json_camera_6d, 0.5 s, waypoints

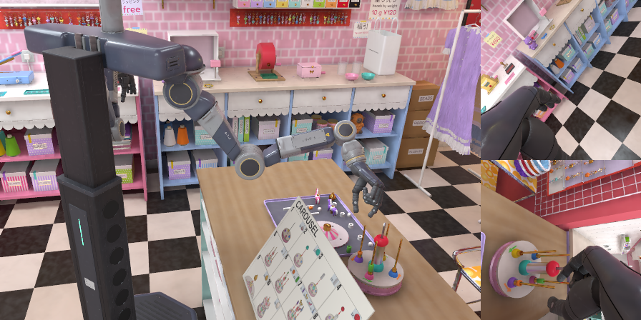R 360 148 1225, -29 96 -5, 88 24 -41, 14, tips 15 26 125, 15 68 126, 7 43 74, -10 41 66, -21 39 59. L -484 -279 1817, -3 90 44, -16 43 -89, 96, tips 15 12 123, 21 -106 124, 4 -106 125, -13 -107 122, -28 -104 102. Base. Camera 858, 3 -90 -44
{"right": {"position": [0.360, 0.148, 1.225], "rotation": [0.384, 0.162, 0.909, 0.877, 0.243, -0.414], "gripper": 0.014, "thumb": [0.015, 0.026, 0.125], "index": [0.015, 0.068, 0.126], "middle": [0.007, 0.043, 0.074], "ring": [-0.010, 0.041, 0.066], "little": [-0.021, 0.039, 0.059]}, "left": {"position": [-0.484, -0.279, 1.817], "rotation": [0.987, 0.093, -0.130, -0.157, 0.429, -0.889], "gripper": 0.096, "thumb": [0.015, 0.012, 0.123], "index": [0.021, -0.106, 0.124], "middle": [0.004, -0.106, 0.125], "ring": [-0.013, -0.107, 0.122], "little": [-0.028, -0.104, 0.102]}, "base": [0.000, 0.000, 0.000]}

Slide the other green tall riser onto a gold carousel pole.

{"right": {"position": [0.353, 0.202, 1.298], "rotation": [0.001, 0.454, 0.891, 0.999, 0.042, -0.022], "gripper": 0.014, "thumb": [0.015, 0.026, 0.125], "index": [0.015, 0.068, 0.126], "middle": [0.007, 0.044, 0.074], "ring": [-0.010, 0.041, 0.066], "little": [-0.021, 0.039, 0.060]}, "left": {"position": [-0.485, -0.279, 1.817], "rotation": [0.987, 0.092, -0.130, -0.157, 0.428, -0.890], "gripper": 0.096, "thumb": [0.015, 0.012, 0.123], "index": [0.021, -0.106, 0.124], "middle": [0.004, -0.106, 0.125], "ring": [-0.013, -0.107, 0.122], "little": [-0.028, -0.104, 0.102]}, "base": [0.000, 0.000, 0.000]}
